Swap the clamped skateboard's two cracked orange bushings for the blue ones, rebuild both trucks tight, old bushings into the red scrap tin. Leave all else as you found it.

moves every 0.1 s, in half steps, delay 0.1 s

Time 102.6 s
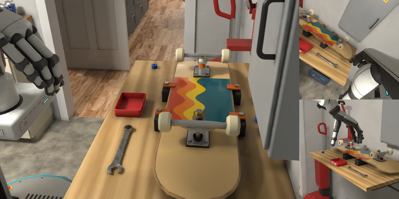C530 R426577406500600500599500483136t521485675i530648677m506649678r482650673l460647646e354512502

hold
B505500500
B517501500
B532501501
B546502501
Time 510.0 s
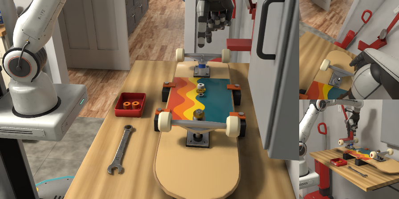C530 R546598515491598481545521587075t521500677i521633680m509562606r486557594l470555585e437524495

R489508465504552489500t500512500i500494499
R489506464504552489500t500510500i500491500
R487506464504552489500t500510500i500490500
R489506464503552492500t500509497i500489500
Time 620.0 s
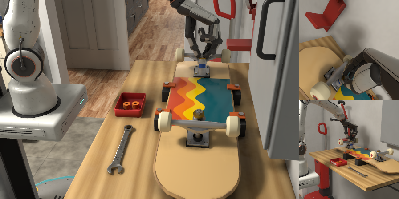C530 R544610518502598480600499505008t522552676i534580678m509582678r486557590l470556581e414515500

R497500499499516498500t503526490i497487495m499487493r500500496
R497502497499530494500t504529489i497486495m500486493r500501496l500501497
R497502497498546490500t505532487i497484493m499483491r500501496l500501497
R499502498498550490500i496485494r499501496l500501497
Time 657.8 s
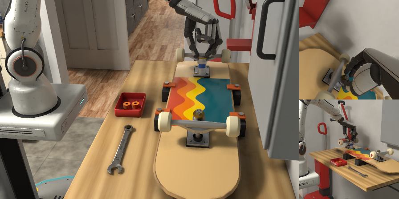C530 R544610518502598478598494482019t522546676i534587678m509587678r486557594l470556584e416515502

Rt500504500i500496500m500496500
Rt500499500i500496500m500496500
Rt499500500i499500500m501500500
Rt500507498i499498499m500498498r500500498l500500499
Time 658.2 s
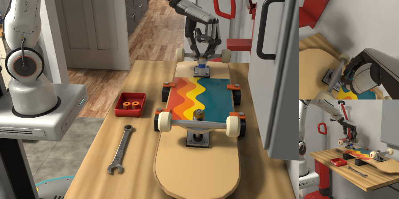C530 R544610518502598478598494482012t522548677i534582678m509581678r486557594l470556584e416515502

R497502499500504500500t501509498i499497499m500497498r500501497l500500497
R497502499499508498500t501510498i499496499m500495499r500500496l500500497
R497502499499512498500t501509498i499495499m500494498r500501496l500501497
R497504497501518497500t501510497i499495498l500501497
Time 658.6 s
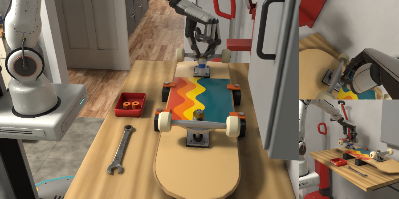C530 R544610518502598478597493477010t521551676i534582678m509582679r486557590l470556581e417515503

R499504498500522496500t502510497i499494498m499493497r500501498
R498506496498526494500t503511496m499492496r500501498
R497506497498530494500t504512496l501500499
R497504499498530494500t504513496i499494498m500491496
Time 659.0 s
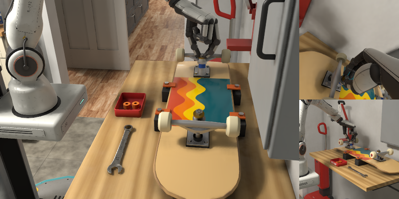C530 R544610518502597478592489462009t519551676i534581678m509582678r486559587l469557579e419516504

R497504497498530494500
R497504497498530494500t506515496i498494498m499489495r499500498l500500499
R497504499500528496500
R499504498500530496500t507516495i498493497m499488494l500501499
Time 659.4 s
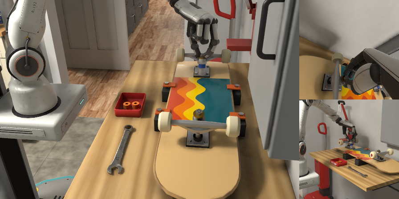C530 R544610518502597476581485443008t518552675i534581678m509583679r486559586l470557578e423518508

R499504498498530494500t508517495i498491497r500501499l501501499
R500506500498530494500
R500506500498528494500t509519494i498490497m499490495r500501499l501500499
R500506500499528494500
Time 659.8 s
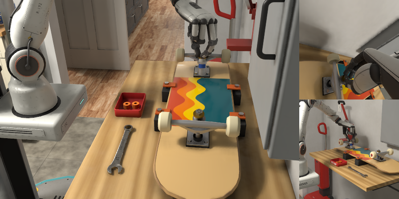C530 R544610518501597475566481427007t517553675i534581678m509581678r486559585l470558577e428521511

R500506500500530496500t511521493i498490496m499488494r500500498l500500499
R500504500500528496500
R500504500499518498500t513522493i497489496m499487494r500501498l500500499
Rt514523492
